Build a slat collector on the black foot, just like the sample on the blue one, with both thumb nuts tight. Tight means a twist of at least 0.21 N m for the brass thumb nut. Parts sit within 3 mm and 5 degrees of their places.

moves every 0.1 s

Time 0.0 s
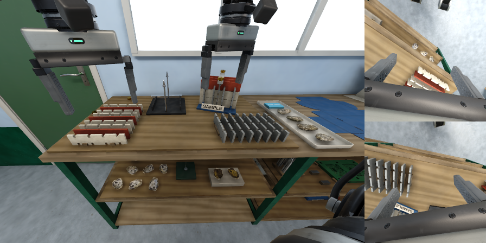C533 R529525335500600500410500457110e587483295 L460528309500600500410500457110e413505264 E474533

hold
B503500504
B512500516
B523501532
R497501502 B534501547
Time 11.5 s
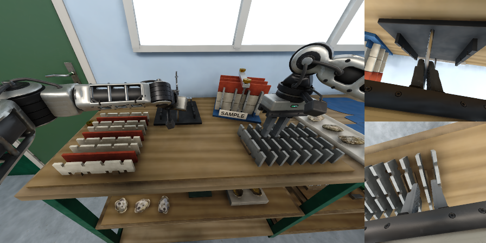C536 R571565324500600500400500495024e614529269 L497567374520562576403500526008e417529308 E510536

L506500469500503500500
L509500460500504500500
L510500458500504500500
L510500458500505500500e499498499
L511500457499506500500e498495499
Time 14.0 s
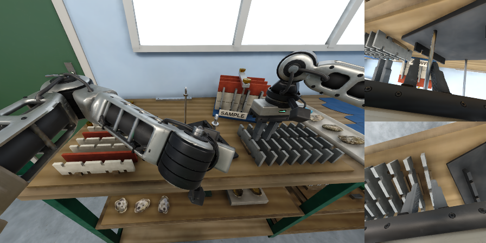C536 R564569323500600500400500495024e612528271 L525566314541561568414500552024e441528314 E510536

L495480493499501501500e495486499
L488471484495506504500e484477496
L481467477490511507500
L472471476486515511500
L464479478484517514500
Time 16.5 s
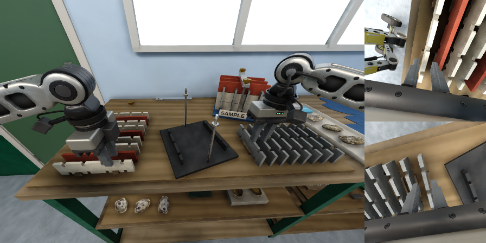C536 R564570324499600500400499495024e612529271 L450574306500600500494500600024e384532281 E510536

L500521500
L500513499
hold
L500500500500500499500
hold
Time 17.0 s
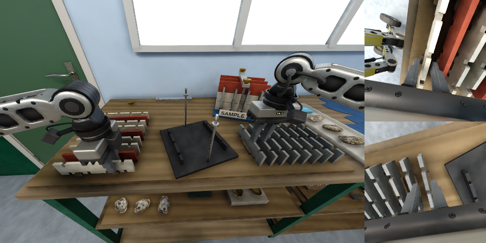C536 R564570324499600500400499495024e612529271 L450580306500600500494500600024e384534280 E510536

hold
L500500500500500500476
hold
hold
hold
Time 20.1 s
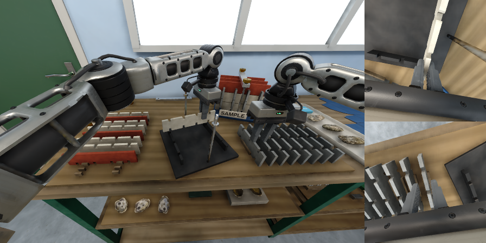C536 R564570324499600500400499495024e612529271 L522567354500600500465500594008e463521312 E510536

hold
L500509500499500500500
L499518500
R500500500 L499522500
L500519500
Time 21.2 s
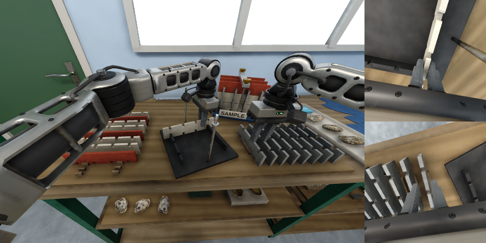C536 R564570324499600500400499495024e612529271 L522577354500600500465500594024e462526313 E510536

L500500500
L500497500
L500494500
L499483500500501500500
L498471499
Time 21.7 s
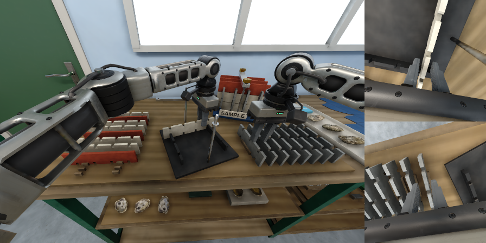C536 R564570323499600500400499495024e612529271 L521573354501600500465500594024e462524313 E510536

L494459497500502500500e497477497
L488453494500503500500e490473497
L478456489500504500500
L469464484500504500500
L460476481500504501500
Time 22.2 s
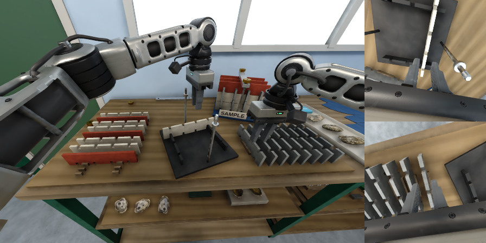C536 R564570324499600500400499495024e612529271 L512551349501600500470500595024e452513312 E510536

L455486478499504501500
L452495477499504500500e447498495
L451500478499504500500e445493488
L450501479499504500500e447495484
L449501481499504501500e451502483
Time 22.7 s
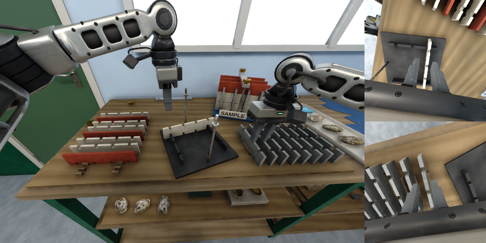C536 R564570324499600500400499495024e612529271 L487548337501600500477500597024e423510307 E510536

L449502484499504501500e453507481
L449503485499504500500e455509478
L448505485499504500500
L449508485500505501500
L451514486500505501500
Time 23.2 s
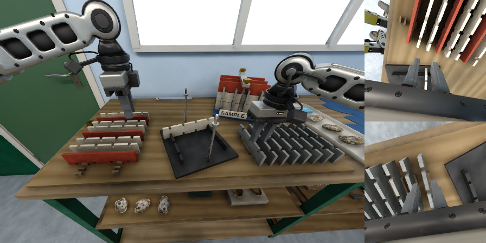C536 R564570324499600500400499495024e612529271 L459550329501600500486500599024e399516295 E510536

L453520487499504501500
L457528488499504500500
L463535489500504500500
L473541492500503501500
L483544495499503501500
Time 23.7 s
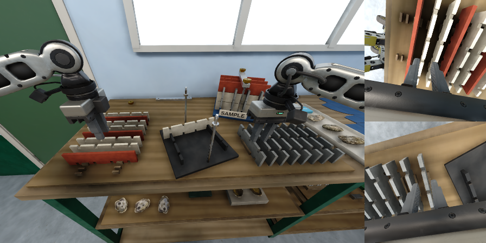C536 R564569324499600500400499495024e612529272 L438566323500600500493500600024e383527278 E510536

L492540498
L497531499e496505494
L499517500e498501497
L500505500e499500499
Le500500500
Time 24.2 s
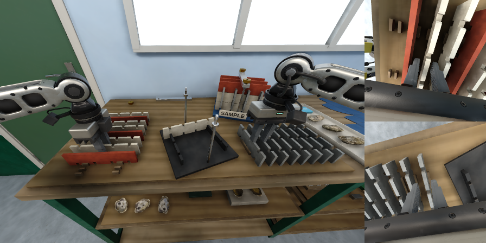C536 R564570324499600500400499495024e612529271 L435580322500600499494501600024e381530275 E510536

L500500500
hold
L500500500500500500476
hold
hold
hold
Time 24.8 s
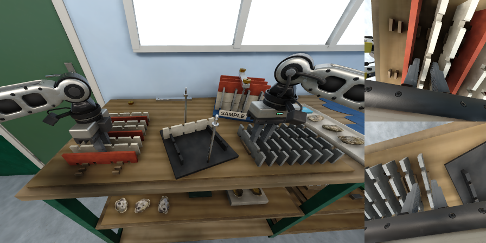C536 R564570324499600500400499495024e612529271 L435580322500600499494501600023e381530275 E510536

hold
hold
L501497500
L503485500
L507471502
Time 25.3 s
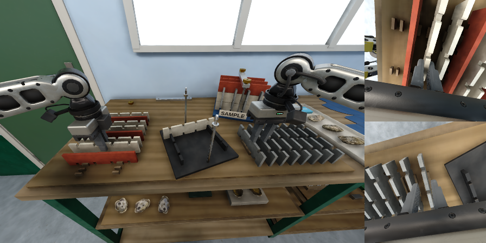C536 R564570324499600500400499495024e612529271 L436576322500600499494501600008e381529276 E510536

L521467504
L535470506501499500500
L544476508501497500500e526484533
L547482509500495499500e530484533
L549487509500494499500e534485532
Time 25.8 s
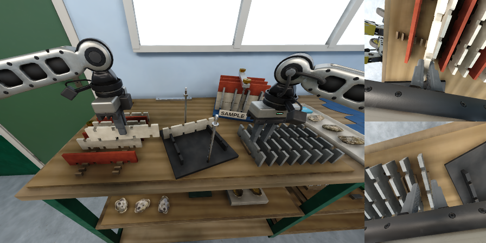C536 R564570324500600500400500495024e612529271 L457562326500600499489501599008e393522291 E510536

L550491509500494500500e536487530
L550493509501494500500e539489528
L551494509501494499500e541490525
L551496509500494499500e543491522
L551497509500494500500
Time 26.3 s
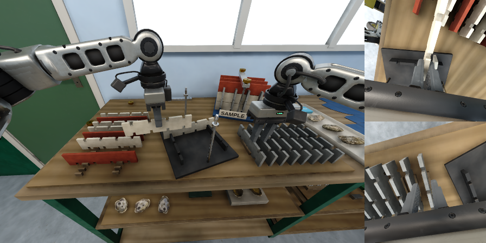C536 R564570324500600500400500495024e612529271 L485559331500600499477500597008e415516306 E510536

L550499509501494500500
L550502509501494499500
L548507508501494499500
L544513508500495499500
L531519506500496500500e529505504
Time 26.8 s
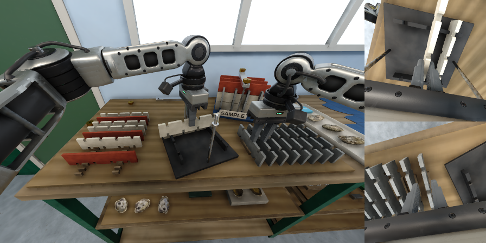C536 R564570324499600500400499495024e612529271 L510563335500600500467500594008e440516312 E510536

L518520504501497500500
L507513502501498499500
hold
L499500500
hold
L500501500
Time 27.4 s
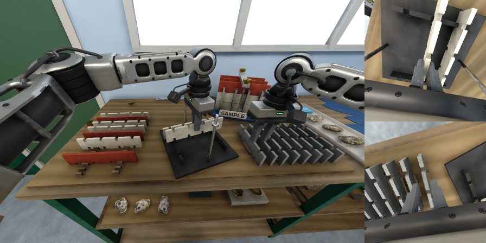C536 R564570324499600500400499495024e612529271 L513568336501600501465500594008e444518313 E510536

L500508500499500501500
L500516499
L501520499
L500519499
L500511500
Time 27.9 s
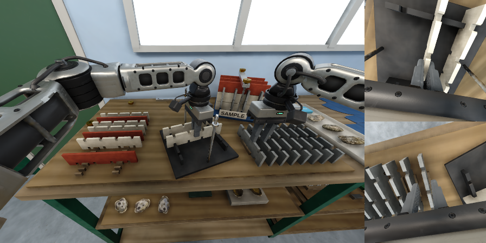C536 R564570323499600500400499495024e612529271 L513576336500600500465500594008e445522314 E510536

hold
hold
L500500500500500500516
L500499500
L500498500
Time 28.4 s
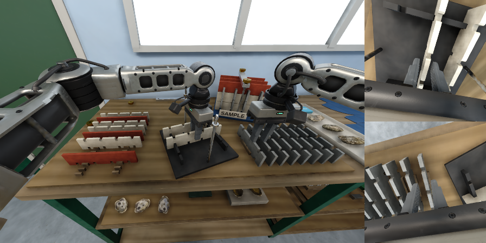C536 R564570324499600500400499495024e612529271 L513576336499600500465500594024e445522314 E510536

L500495500
L498484500500500499500
L494472499501500498500
L483467498502500496500e476484495
L470468497502500493500e460486492
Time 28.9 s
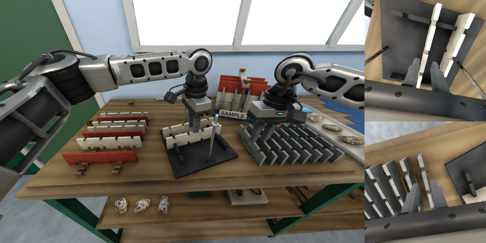C536 R564570324499600500400499495024e612529271 L510566335503600501465500594024e440517313 E510536

L458475496503500492500e446494488
L451484495503500491500e439502483
L449492494503503491500e438509478
L448497494502505491500e441513473
L448500496502506491500e445515468
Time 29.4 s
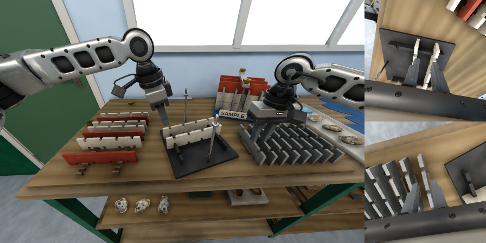C536 R564570324499600500400499495024e612529271 L484558332520598507468500595024e408519302 E510536

L447502498502507492500e449515463
L447504498502507492500
L447505498502507491500
L448506498502507492500
L448509498501507494500
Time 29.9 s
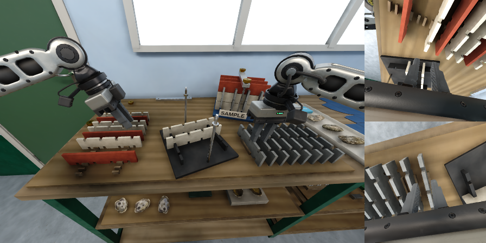C536 R564570324499600500400499495024e612529271 L455560331537593507481500598024e384528280 E510536

L448513498500507496500
L449517498500507499500
L455524498500507501500
L465531499500506501500
L479532500
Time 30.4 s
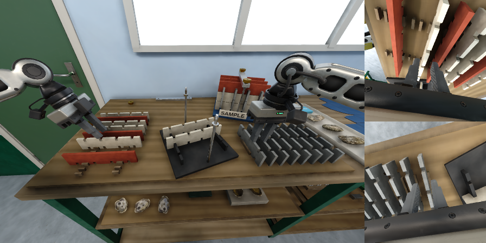C536 R564570324499600500400499495024e612529271 L430571330541591503493500600024e376532265 E510536

L491528499500501500500
L498517499
L500506500
hold
hold
hold
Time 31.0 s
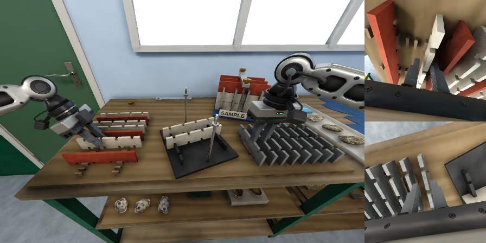C536 R564570324499600500400499495024e612529271 L428579330541591502494500600024e376533263 E510536

L500500500500500500476
hold
hold
hold
L500498500
L501485500
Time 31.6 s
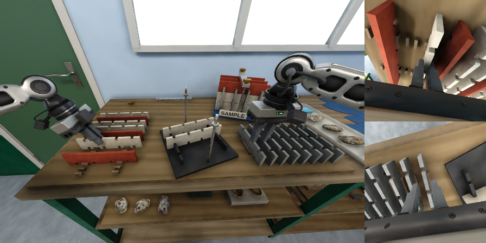C536 R564570324499600500400499495024e612529271 L428579330540591502494500600008e376533263 E510536

L504469500
L513460499500498500500
L523459498500497500500
L533465496500496500500e508490516
L541473495500495500500
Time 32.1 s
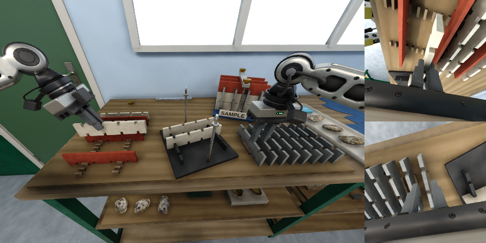C536 R564570324499600500400499495024e612529271 L437560329540592504490500600008e378530269 E510536

L546480495500495499500
L548485495500495499500
L550489495500495499500
L551491495500495500500
L550495495500495500500e523487529
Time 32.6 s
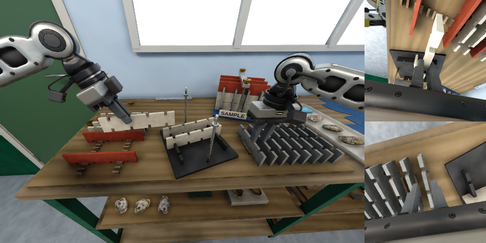C536 R564570324500600500400500495024e612529271 L464552326539592508480500598008e386526283 E510536

L550498494500494499500
L550502494500494499500
L550507494500495499500
L549511494500495499500
L548514494500495499500
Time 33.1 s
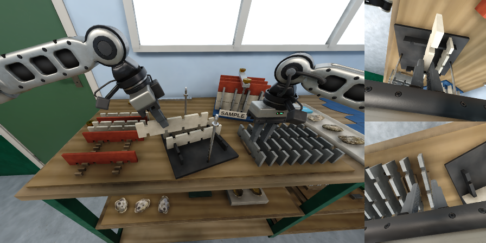C536 R564570324499600500400499495024e612529271 L491554323538592512470500595008e402521299 E510536

L547517494500496500500e537494523
L544520494500496500500
L533522496
L520523498
L508514499
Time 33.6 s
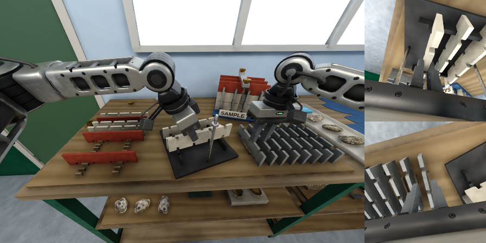C536 R564570324499600500400499495024e612529271 L511566321537592514465500594008e419521308 E510536

L502504499
L500500500
hold
hold
hold
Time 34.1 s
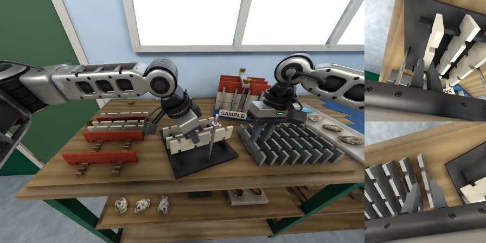C536 R564570324499600500400499495024e612529271 L512567321538592514465500594008e419522309 E510536

R500510500500500499500 L500508500501500499500
R499519500 L500517500
R499523500 L500521500
R500520500 L500518500
R500512500 L500511500
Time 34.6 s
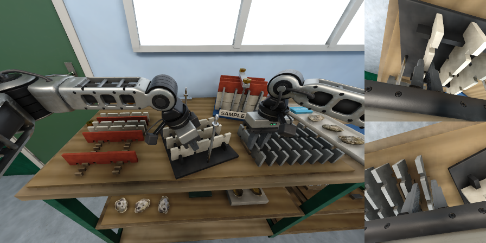C536 R563579324500600500400500495024e612532271 L512575321538591515465500594008e419526309 E510536

hold
hold
R500500500
R500500500500500500476 L500501500500500500516
hold
hold
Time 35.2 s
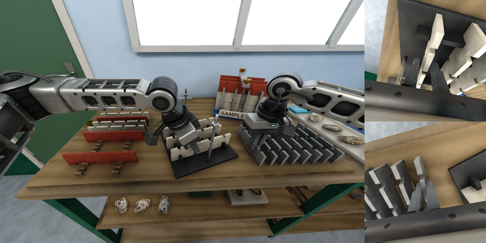C536 R563579324500600500400500495008e612533271 L512576321538591515465500594024e419526309 E510536

hold
R500497500 L499497500
R500483500 L497485499
R499467500 L492470499
R496454500 L481462499500502500500e482481489
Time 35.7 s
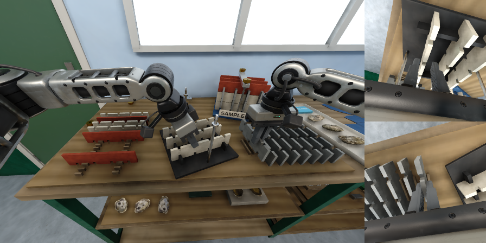C536 R563570323500600500400500495007e612530272 L509567320538591514465500594024e417524308 E510536

R492448500e491471506 L469462500500504500500
R486447500e487459505 L458470504499505501500
R480449500500498500500e483452503 L450482507499505503500
R474453501500496500500e477456505 L447492511499504504500
R468456501500495500500e472460506 L446496513499504504500
